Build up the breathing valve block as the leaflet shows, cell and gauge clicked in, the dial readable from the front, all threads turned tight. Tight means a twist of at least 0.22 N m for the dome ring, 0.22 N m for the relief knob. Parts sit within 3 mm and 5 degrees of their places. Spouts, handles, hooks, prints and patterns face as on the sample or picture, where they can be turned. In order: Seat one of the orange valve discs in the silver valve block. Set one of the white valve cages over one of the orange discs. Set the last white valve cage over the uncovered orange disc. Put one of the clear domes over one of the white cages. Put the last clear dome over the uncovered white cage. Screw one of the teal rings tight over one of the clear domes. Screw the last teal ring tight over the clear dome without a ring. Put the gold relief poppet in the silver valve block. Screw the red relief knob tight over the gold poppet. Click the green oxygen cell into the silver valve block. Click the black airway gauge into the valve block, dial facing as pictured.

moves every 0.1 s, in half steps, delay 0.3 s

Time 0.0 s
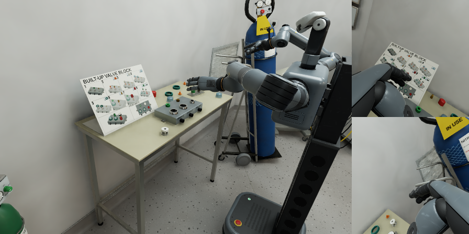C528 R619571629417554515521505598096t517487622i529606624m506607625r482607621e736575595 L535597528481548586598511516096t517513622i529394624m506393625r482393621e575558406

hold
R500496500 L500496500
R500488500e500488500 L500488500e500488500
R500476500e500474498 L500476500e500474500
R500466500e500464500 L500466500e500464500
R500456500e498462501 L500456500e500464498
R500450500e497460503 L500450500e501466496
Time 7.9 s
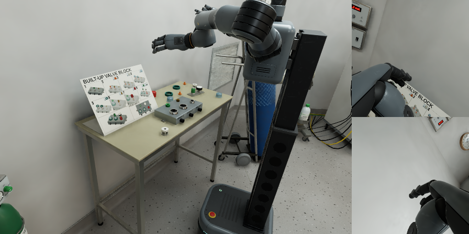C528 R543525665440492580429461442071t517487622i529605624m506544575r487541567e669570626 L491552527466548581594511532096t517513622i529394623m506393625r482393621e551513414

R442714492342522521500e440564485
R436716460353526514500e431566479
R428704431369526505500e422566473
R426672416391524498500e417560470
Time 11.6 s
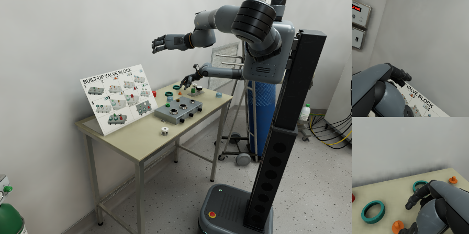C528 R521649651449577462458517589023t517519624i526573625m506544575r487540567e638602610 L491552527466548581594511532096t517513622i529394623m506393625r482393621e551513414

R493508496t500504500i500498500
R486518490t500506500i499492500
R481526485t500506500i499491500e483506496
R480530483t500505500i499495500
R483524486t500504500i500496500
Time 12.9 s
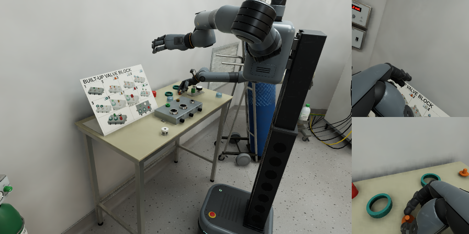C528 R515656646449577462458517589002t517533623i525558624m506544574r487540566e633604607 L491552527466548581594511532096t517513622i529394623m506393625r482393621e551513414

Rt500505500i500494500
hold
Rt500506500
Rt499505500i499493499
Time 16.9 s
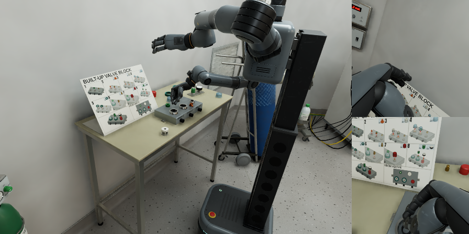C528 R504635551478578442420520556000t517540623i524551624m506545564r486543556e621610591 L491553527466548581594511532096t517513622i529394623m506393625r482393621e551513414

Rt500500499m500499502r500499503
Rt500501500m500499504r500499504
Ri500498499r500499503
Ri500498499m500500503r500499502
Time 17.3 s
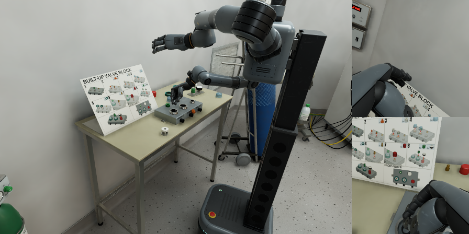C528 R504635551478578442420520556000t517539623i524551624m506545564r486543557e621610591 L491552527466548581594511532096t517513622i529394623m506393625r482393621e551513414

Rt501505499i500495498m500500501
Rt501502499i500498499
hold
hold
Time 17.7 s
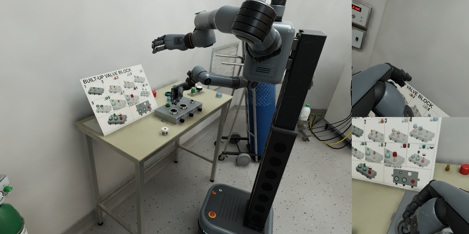C528 R504635551478578442420520556000t517539623i524551624m506544568r487541560e621610591 L491552527466548581594511532096t517513622i529394623m506393625r482393621e551513414

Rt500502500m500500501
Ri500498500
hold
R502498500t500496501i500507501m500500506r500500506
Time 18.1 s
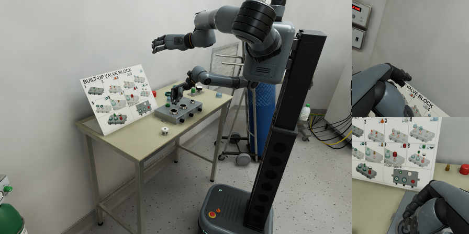C528 R504635551478578442420520556000t517539623i524551624m506544568r487541560e621610591 L491552527466548581594511532096t517513622i529394623m506393625r482393621e551513414

R506494508t500490500i501512500
R512490517t500485500i501517500m500500505r500499505
R523492534t500487500i501513500
R530496546
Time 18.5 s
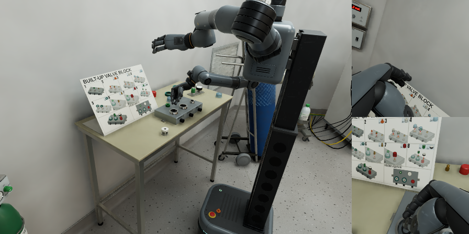C528 R504635551478578441420520556000t517538623i524554625m506544572r487541563e621610591 L491552527466548581594511532096t517513622i529394623m506393625r482393621e551513414

R533504549
R530510544
R523508532
R512502519
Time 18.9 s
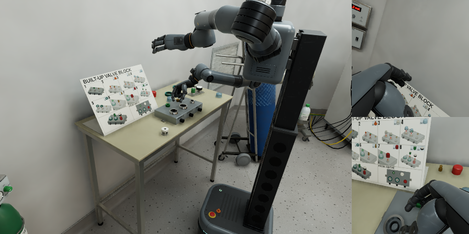C528 R509634559478578442420520556016t517524624i525569625m506544575r487540567e626609594 L491552527467548581594511532096t517513622i529394623m506393625r482393621e551513414

R504500509
R501500502
hold
hold
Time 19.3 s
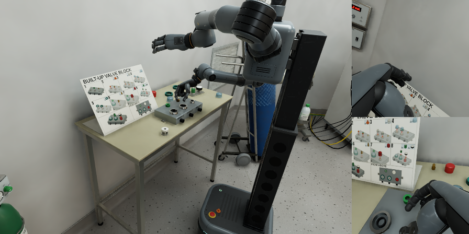C528 R514635566478578441420520556017t517523624i526569625m506544575r487540567e632608598 L491552527466548581594511532096t517513622i529394623m506393625r482393621e551513414

R501488504
R503474511
R507466531500502500500
R512468554500504500500e513486532
R516478580500510500500
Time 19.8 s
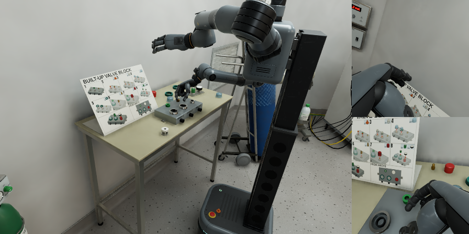C528 R514633567478578441420520556017t517523624i526569625m506544575r487540567e633607599 L491552527466548581594511532096t517513622i529394623m506393625r482393621e551513414

R518492597500518500500
R519504601500522502500
R519510601501524502500
R519514601501526502500
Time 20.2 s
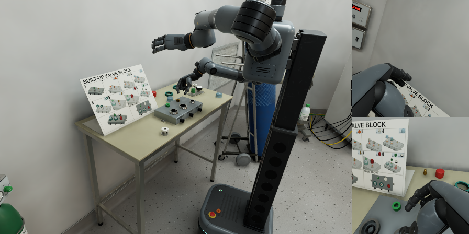C528 R516627581475578443423520561017t517523624i526569625m506544575r487540567e637604605 L491552527467548581594511532096t517513622i529394623m506393625r482393621e551513414

R517516601500526502500
R517516601500526502500e519492505
R517516601501526502500e515494506
R519518601502526500500
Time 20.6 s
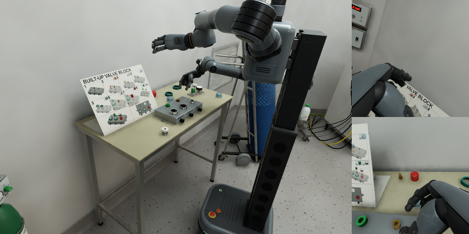C528 R520630603463577449436519574017t517523624i526569625m506544575r487540567e644603605 L491552527467548581594511532096t517513622i529394623m506393625r482393621e551513414

R519518599500526500500
R517516599501526502500
R515516600501526502500
R515516600501526502500
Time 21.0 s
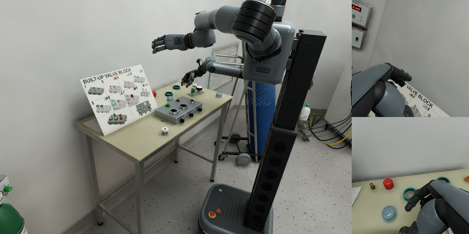C528 R523634626453577457451519585017t517523624i526569625m506544575r487540567e646602606 L491552527467548581594511532096t517513622i529394623m506393625r482393621e551513414

R517516599500526502500e487498509
R517516599500526502500e485498513
R515516600502526500500e477500511
R515516600502526500500e472502512
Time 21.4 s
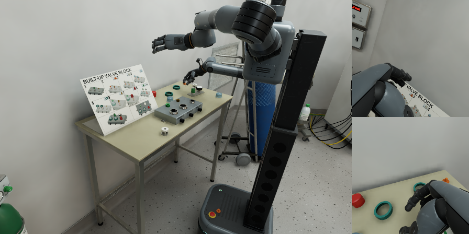C528 R525637646446576465466518592017t517523624i526569625m506544575r487540567e645602606 L491552527466548581594511532096t517513622i529394623m506393625r482393621e551513414

R515516598501526502500e470502513
R515518598501528502500e466500514
R515520598500526502500
R511522597500522502500
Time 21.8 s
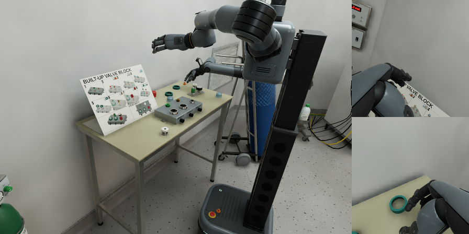C528 R529641671439576478487518597017t517523624i526569625m506544575r487540567e639602610 L491553527467548581594511532096t517513622i529394623m506393625r482393621e551513414

R509524591502518500500
R501528572502512500500
R494530550
R491526527
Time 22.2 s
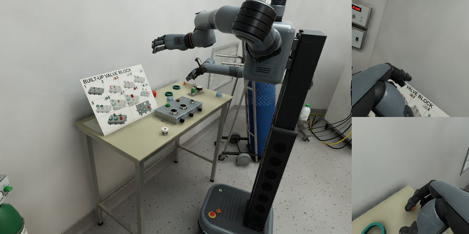C528 R531646693434574488504518598017t517523624i526569625m506544575r487540567e629600615 L491552527466548581594511532096t517513622i529394623m506393625r482393621e551513414

R491518510
R496510501
hold
hold
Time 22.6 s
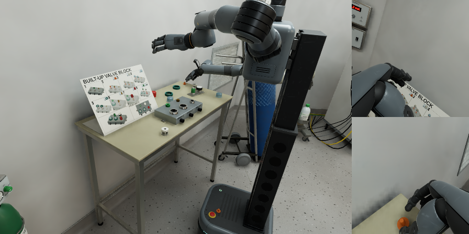C528 R530652702434574491507518598017t517523624i526569625m506544575r487540567e622598618 L491553527466548581594511532096t517513622i529394623m506393625r482393621e551513414

hold
R492508498t500504500i500498500
R486516499500502500500t500506500i499496500
R484518498
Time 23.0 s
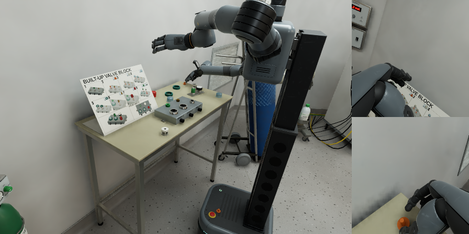C528 R530653702434574491507518598017t517523624i526569625m506544575r487540567e622598618 L491552527466548581594511532096t517513622i529394623m506393625r482393621e551513414

R488514497t500501500i500499500
R494508499t501504499i500497499m500500499r500500499
Rt500501500i500499500m500500501r500501500
R500500500t500502500i500498500m500500499r500501500
